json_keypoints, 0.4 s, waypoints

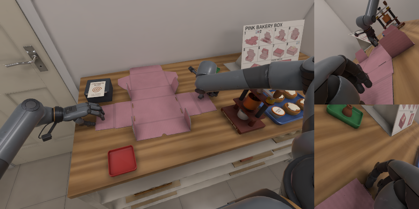R 600 -442 862, -1 11 -99, 24 -97 -11, 27, tips 17 16 107, 27 76 109, 6 43 75, -13 40 67. L 581 124 887, 10 -46 -88, -16 87 -47, 34, tips 17 -22 123, 26 -73 125, 6 -73 124, -15 -74 121. Base. Head -17 47. Camera 125 -22 1419, 65 -19 -73, -29 -96 0
{"right": {"points": [601.9, -456.2, 981.2, 594.8, -420.0, 864.6, 605.8, -465.0, 859.3], "thumb": [16.8, 16.5, 107.3], "index": [26.6, 75.9, 108.7], "middle": [5.6, 43.4, 75.2], "ring": [-13.1, 40.4, 66.9]}, "left": {"points": [569.8, 179.4, 993.1, 576.8, 147.9, 874.4, 585.7, 100.7, 899.8], "thumb": [16.6, -22.4, 122.9], "index": [25.9, -73.1, 124.7], "middle": [5.6, -73.4, 124.5], "ring": [-15.0, -73.8, 121.1]}, "base": [0.0, 0.0, 0.000], "head": [-0.290, 0.824]}

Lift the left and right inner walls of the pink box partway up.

{"right": {"points": [602.8, -447.5, 979.2, 594.9, -411.2, 862.7, 605.8, -456.3, 857.3], "thumb": [16.7, 16.3, 107.2], "index": [26.8, 76.7, 109.2], "middle": [5.6, 43.3, 75.2], "ring": [-13.1, 40.4, 67.0]}, "left": {"points": [569.8, 171.1, 990.0, 576.3, 140.8, 870.6, 585.7, 91.3, 897.3], "thumb": [16.6, -19.4, 123.9], "index": [25.9, -73.5, 124.8], "middle": [5.6, -73.6, 124.7], "ring": [-15.3, -73.7, 121.1]}, "head": [-0.289, 0.824]}
